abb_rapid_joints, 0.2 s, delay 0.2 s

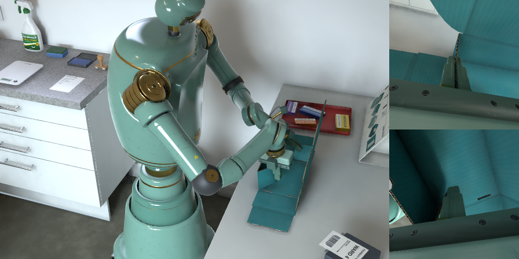R joints 56 22 -65 100 85 -107 20, 464 -45 43, 11 19 -98, 98 -19 7, 0. L joints 28 29 -57 116 5 -85 88, 507 117 63, 86 -2 -51, -4 -100 -1, 2. Torso joints 304. Base. Camera 666 -1429 1153, -29 78 -55, 94 33 -2
T_ROB_R: MoveAbsJ [55.8,22.2,-64.8,100.1,85.2,-107.1,19.8], vmax, fine, tool0;
T_ROB_R: g_MoveTo 0.0;
T_ROB_L: MoveAbsJ [27.8,28.6,-56.9,116.4,4.5,-85.2,88.4], vmax, fine, tool0;
T_ROB_L: g_MoveTo 2.2;
Set_torso [303.7];
Set_base [0.0,0.0,0.0];

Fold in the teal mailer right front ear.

T_ROB_R: MoveAbsJ [44.2,32.7,-54.3,109.3,68.8,-90.3,32.7], vmax, fine, tool0;
T_ROB_R: g_MoveTo 0.3;
T_ROB_L: MoveAbsJ [28.0,28.5,-57.1,115.2,4.8,-84.8,88.2], vmax, fine, tool0;
T_ROB_L: g_MoveTo 0.0;
